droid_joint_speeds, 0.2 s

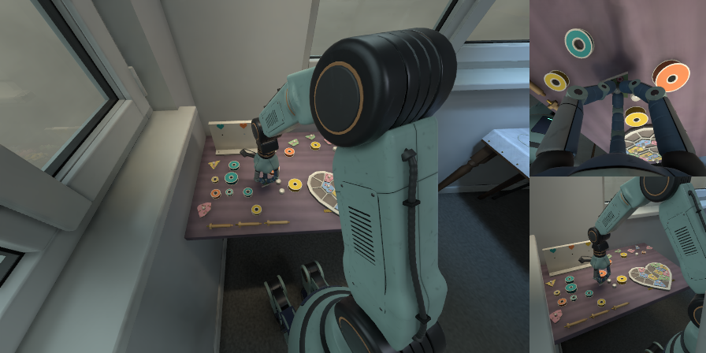R joints -3 20 106 -1 42 76, 451 30 56, 0 0 -100, 30 -95 0, 7, tips 0 -12 146, 10 6 146, -10 6 146. Torso joints 150. Base. Camera 52 184 632, 57 -21 -79, -35 -94 0

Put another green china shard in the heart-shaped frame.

[0.30, -0.15, 0.07, 0.09, 0.08, -1.98, 1.00, 0.000, 0.000, 0.000, 0.000, 0.000, 0.000, 0.000, 0.000, 0.000, 0.000, 0.000, 0.000, 0.00]
